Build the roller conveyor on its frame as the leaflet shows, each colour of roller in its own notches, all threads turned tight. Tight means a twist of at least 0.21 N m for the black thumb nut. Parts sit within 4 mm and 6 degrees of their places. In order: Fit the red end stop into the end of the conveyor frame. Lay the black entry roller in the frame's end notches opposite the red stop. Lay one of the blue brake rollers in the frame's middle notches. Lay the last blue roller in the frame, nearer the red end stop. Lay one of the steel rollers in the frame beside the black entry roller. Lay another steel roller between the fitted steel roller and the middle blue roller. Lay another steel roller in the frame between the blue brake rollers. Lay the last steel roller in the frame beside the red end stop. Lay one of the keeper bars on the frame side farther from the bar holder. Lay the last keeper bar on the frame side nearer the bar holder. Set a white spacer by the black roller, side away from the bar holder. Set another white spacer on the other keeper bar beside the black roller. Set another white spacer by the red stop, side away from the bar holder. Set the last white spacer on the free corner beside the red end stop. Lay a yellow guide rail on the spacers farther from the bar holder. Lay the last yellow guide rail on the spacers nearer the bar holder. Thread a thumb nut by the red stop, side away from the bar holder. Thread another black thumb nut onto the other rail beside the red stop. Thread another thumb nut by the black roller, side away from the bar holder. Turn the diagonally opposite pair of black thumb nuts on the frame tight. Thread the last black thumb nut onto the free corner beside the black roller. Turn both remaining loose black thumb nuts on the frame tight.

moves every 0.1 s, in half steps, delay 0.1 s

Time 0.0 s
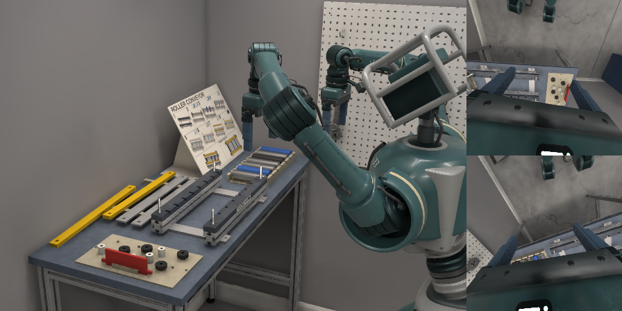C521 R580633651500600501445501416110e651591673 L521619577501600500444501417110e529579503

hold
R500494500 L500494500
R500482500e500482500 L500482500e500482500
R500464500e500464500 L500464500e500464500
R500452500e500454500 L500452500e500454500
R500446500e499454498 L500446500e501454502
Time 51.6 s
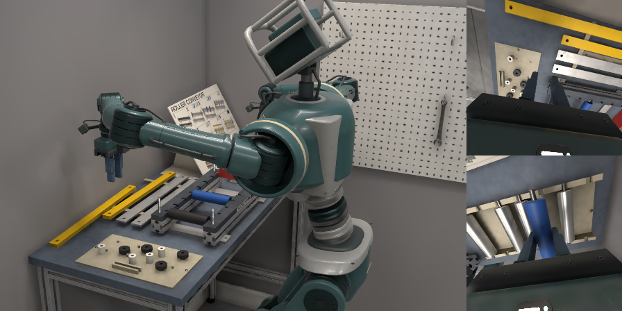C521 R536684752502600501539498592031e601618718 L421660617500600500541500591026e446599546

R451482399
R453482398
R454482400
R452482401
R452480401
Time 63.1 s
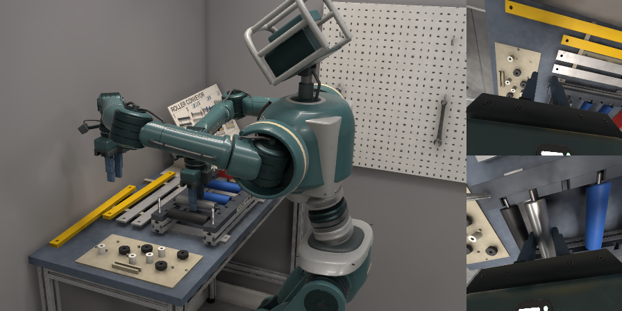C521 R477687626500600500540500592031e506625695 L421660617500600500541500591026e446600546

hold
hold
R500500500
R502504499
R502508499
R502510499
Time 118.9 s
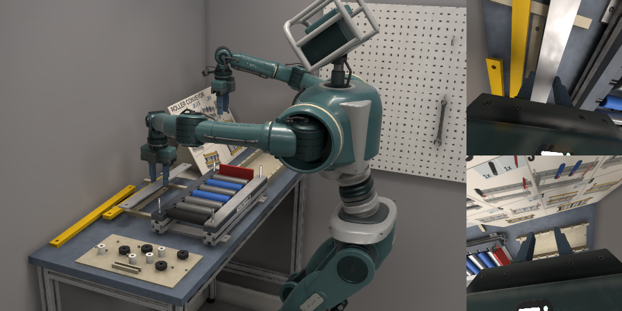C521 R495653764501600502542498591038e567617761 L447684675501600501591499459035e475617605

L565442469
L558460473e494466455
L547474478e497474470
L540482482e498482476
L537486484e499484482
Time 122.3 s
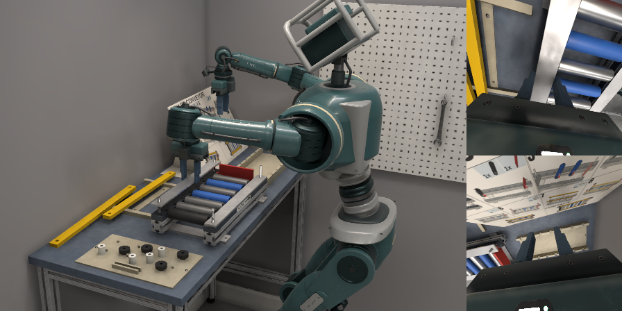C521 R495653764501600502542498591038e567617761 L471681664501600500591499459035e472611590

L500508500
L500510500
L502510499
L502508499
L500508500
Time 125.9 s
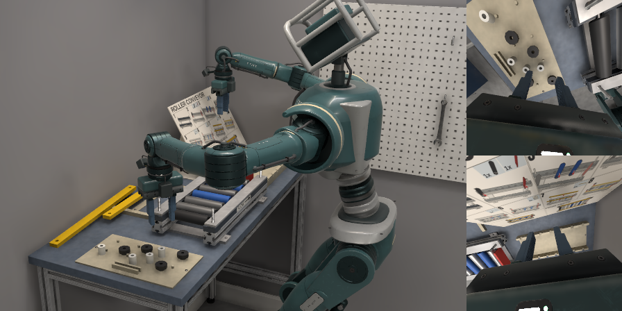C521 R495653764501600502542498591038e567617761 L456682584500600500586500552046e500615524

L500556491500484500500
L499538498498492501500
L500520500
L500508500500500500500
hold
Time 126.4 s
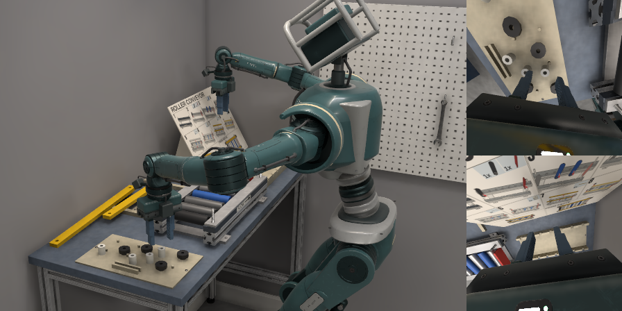C521 R495653764501600502542498591038e567617761 L456691582500600500581500558046e499617524

hold
hold
L501518502500500500486
L501536502
L501542502
L500534500
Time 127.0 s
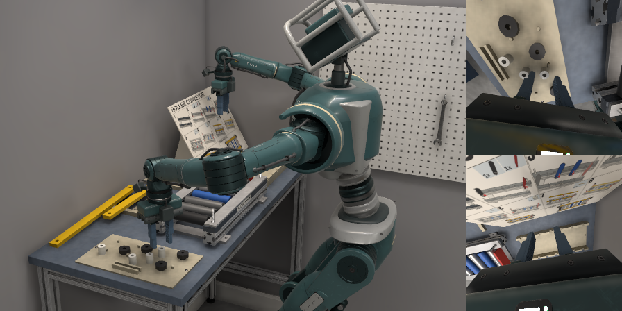C521 R495653764501600502542498591038e567617761 L456696583501600500581499558032e498618525

L500522500
L500512500
L500506500
hold
hold
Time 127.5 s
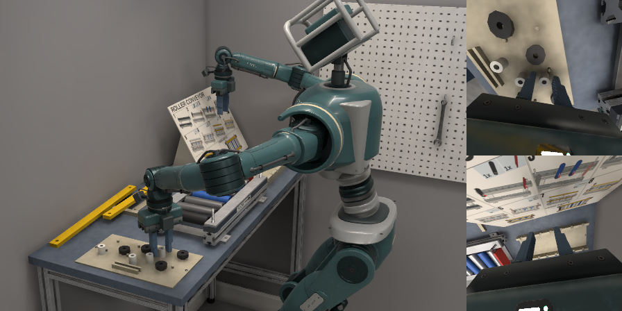C521 R495653764501600502542498591038e567617761 L456700583501600500581500558032e497619526

hold
hold
L500500500502500499468
hold
hold
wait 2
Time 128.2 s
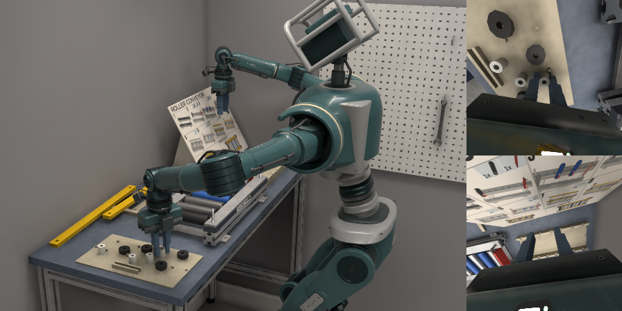C521 R495653764501600502542498591038e567617761 L456700583501600501581499558019e498619526

hold
L501488502
L501464502
L509440504500496500500
L522422511500492500500
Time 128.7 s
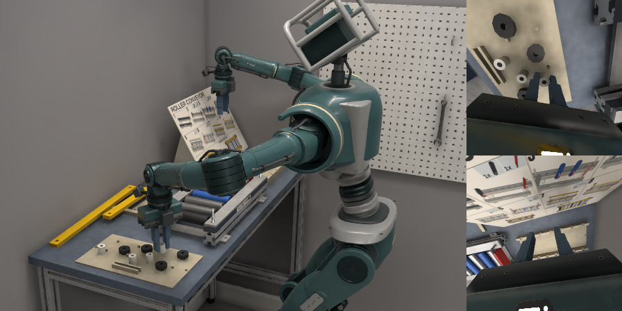C521 R495653764501600502542498591038e567617761 L457693583501600501581499559019e499618524

L541420521500490500500e517484489
L561430532500490500500e513486491
L574446539500490500500e507488496
L574456539499490498500
L565466535499490498500
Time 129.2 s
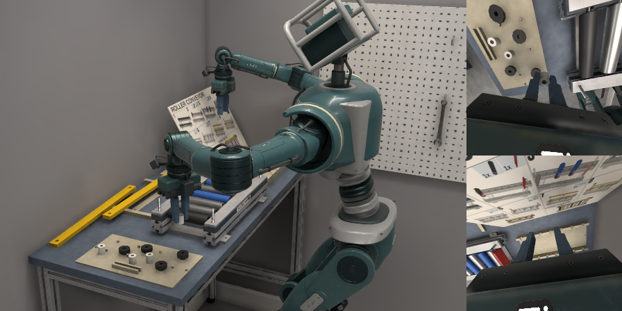C521 R495653764501600502542498591038e567617761 L471677590500600501575500566019e502615522

L551476527
L539482522502496499500
L533484518502494499500
L532486517
L532486517500496500500
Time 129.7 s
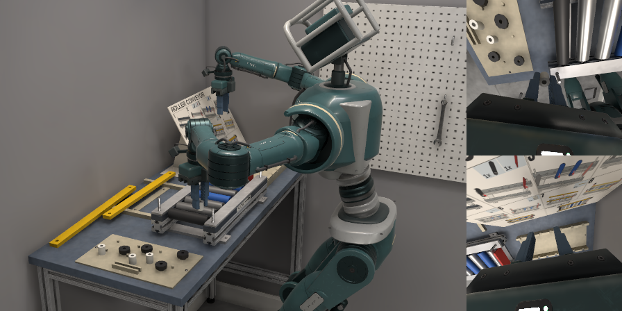C521 R495653764501600502542498591038e567617761 L484671597501600501571499570019e500613524

L533490518500496500500
L532494517
L526500513500498500500
L514506508
hold
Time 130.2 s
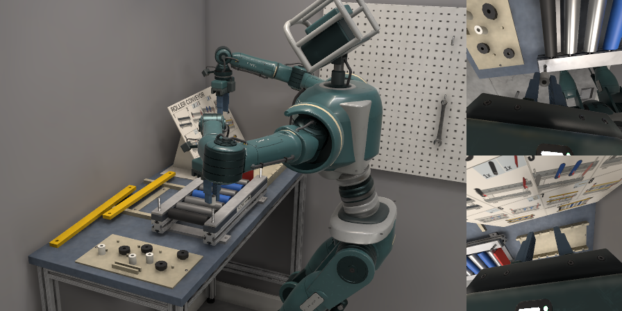C521 R495653764501600502542498591038e567617761 L491670601500600501569499572019e498612526

L500504500
hold
L500502500
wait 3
L500502500
L500506500
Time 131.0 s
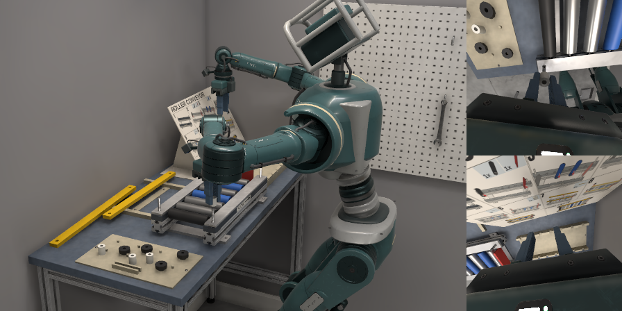C521 R495653764501600502542498591038e567617761 L491670601500600501570499572019e498612526

L499510498
L499512498
L498512501
L498512501
L500510500
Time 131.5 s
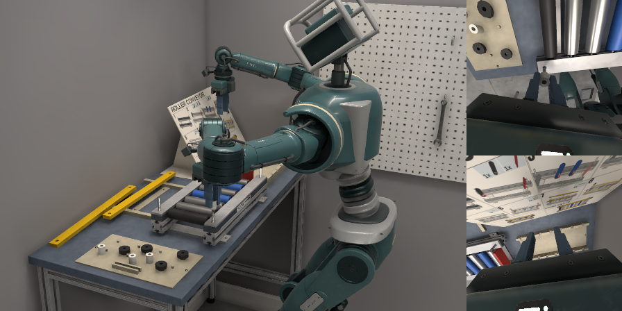C521 R495653764501600502542498591038e567617761 L490673601500600501570499572019e497613526

L500510500
L500510500
L500512500
L500512500499500498500
L500512500
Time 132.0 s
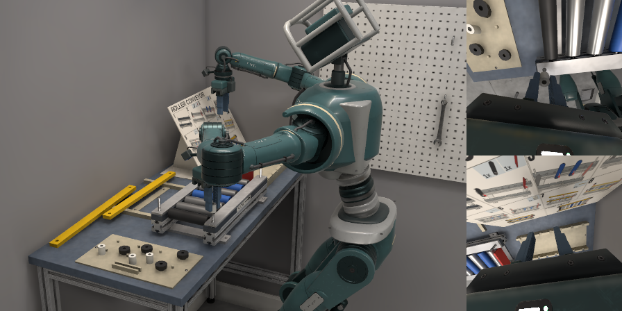C521 R495653764501600502542498591038e567617761 L490676601500600501569499572019e497613526

L500510500
L500510500
L500512500
L500512500
L500510500
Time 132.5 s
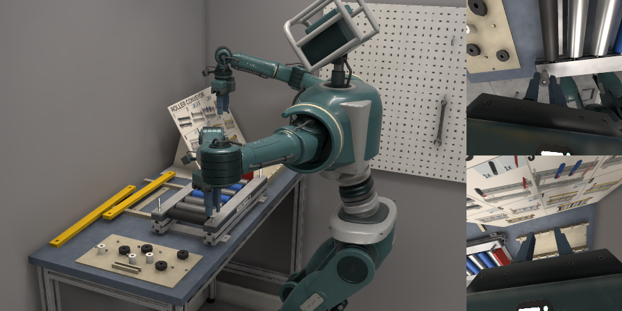C521 R495653764501600502542498591038e567617761 L490679601501600500569499572019e497614527

L500510500
L500512500
L500512500
L500510500
L500510500
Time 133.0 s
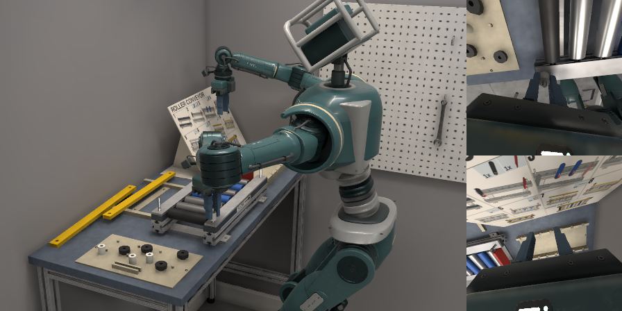C521 R495653764501600502542498591038e567617761 L490682601501600500569499572019e496615527

L500508500
hold
hold
hold
L500500500500500500513
hold
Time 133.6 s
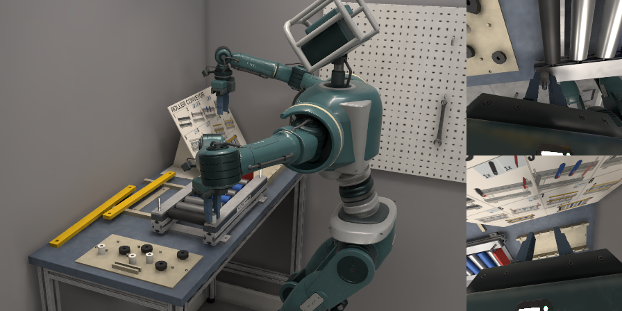C521 R495653764501600502542498591038e567617761 L490684601501600500569499572019e496616527

hold
hold
L500488500
L502464499
L496446497500496500500e510478492
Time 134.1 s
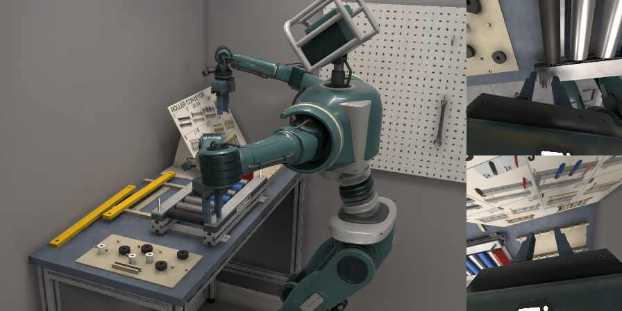C521 R495653764501600502542498591038e567617761 L490682601501600500569499572032e497615527

L487438493500492500500e511480491
L472452483500488500500
L456482470500488500500
L439512460500486500500
L427530454500484500500
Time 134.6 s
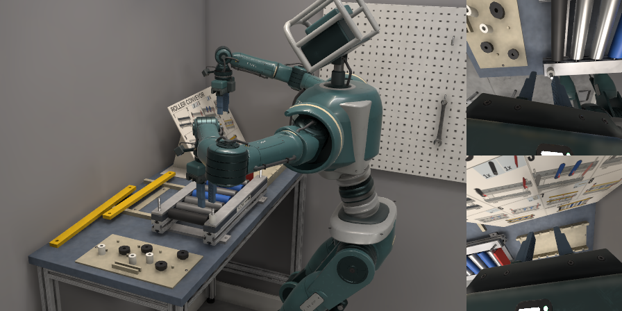C521 R495653764501600502542498591038e567617761 L483671596501600501563499578032e502614522

L420538450498484501500
L419540449498482501500
L426536452500484500500
L436532458500486500500
L444528465499488503500
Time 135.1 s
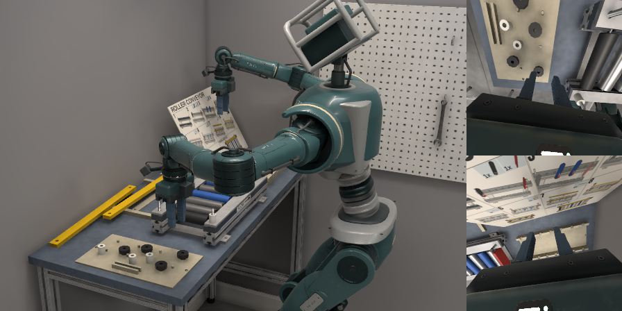C521 R495653764501600502542498591038e567617761 L463681583502600501550499586032e504617521

L451526470499490503500
L456524474500490500500
L459528475500490500500
L468528479
L481524486498496501500e496498505
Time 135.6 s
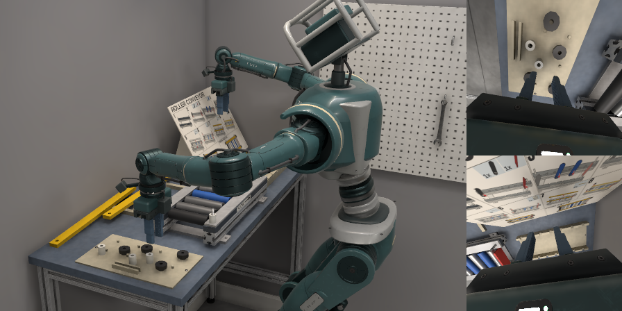C521 R495653764501600502542498591038e567617761 L451688576501600501542499591032e501618522

L491514496e496494505
L496506500
L500504500
hold
hold
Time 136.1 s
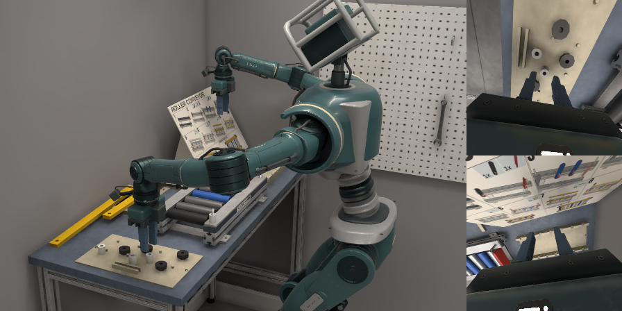C521 R495653764501600502542498591038e567617761 L449691575501600500541500591032e500617523

hold
L500516500
L501534502501500502500
L501540502
L503532501
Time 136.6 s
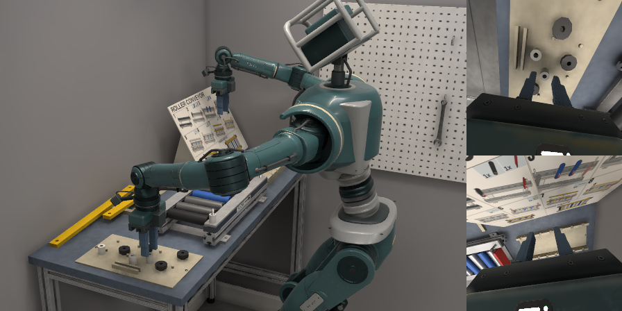C521 R495653764501600502542498591038e567617761 L449697575500600501541500591032e500618524

L502520499
L500510500
L500506500
hold
hold
